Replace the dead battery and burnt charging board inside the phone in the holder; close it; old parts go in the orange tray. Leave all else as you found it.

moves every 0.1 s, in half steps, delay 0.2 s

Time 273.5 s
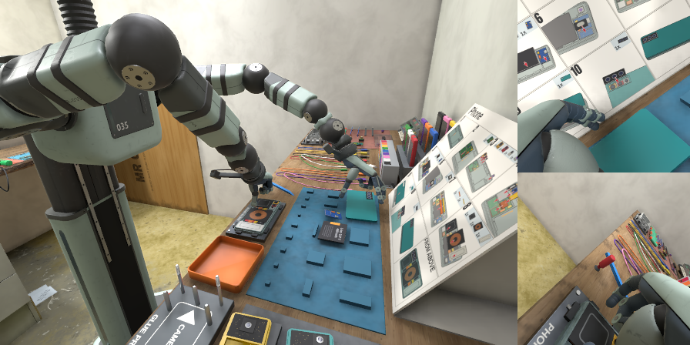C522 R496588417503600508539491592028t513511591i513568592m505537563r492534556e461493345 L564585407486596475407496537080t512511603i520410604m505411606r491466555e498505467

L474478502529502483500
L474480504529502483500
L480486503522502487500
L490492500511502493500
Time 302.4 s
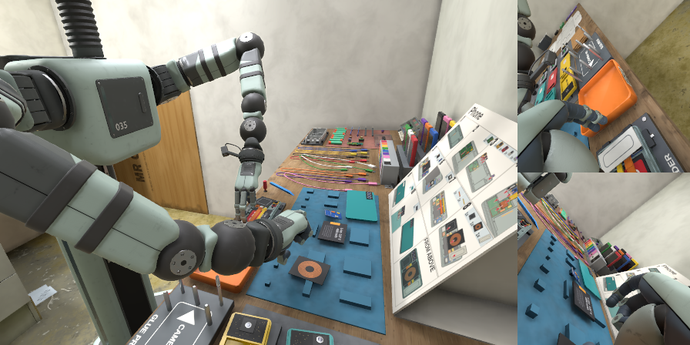C522 R513580355535586536559450563028t513511591i513568592m506537562r492534555e434506303 L488582397500600500514500599075t513506604i520420605m506417605r491466556e494485473

L522500589500464500500t500489500i500510500m500511500
L522500589500464500500t500489500i500511500m500511500
L522500587500464500500t500489500i500511500m500511500
L522500587500462500500t500489500i500505500m500505500
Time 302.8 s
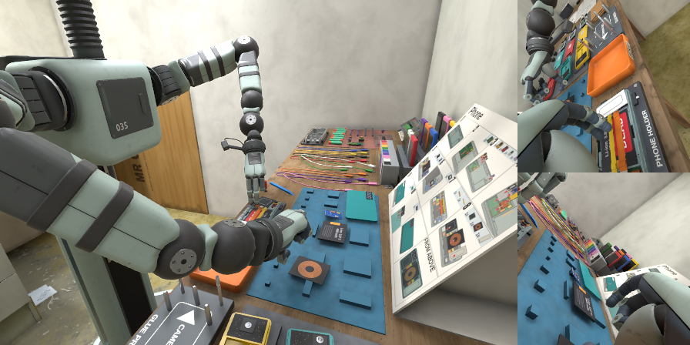C522 R513580355535587536559450564028t513511591i513568592m506537562r492534555e434506303 L493582415500600499488501599048t513492605i520432605m506431605r491466556e489486492

L524498589500462500500t500497500i500504500m500505500
L524498587502464500500t500497500m500504500
L521500583502466500500t500499500i500501500m500501500e443524575
L515500564500474500500t500494499i500503499m500502499r500500499
